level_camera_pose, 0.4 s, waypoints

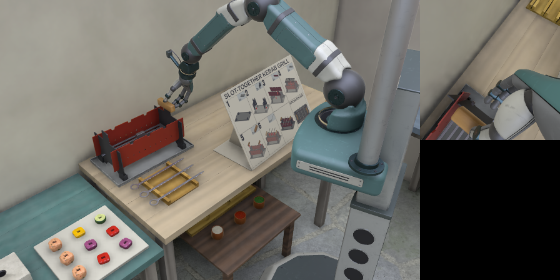R -170 870 1458, -66 72 -23, 49 64 60, 43, tips 17 14 125, 21 72 125, 4 72 125. Base. Camera 1042, -1 59 81, 100 2 0
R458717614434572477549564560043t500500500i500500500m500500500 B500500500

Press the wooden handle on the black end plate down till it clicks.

R458721615436572475548564560028t496517498
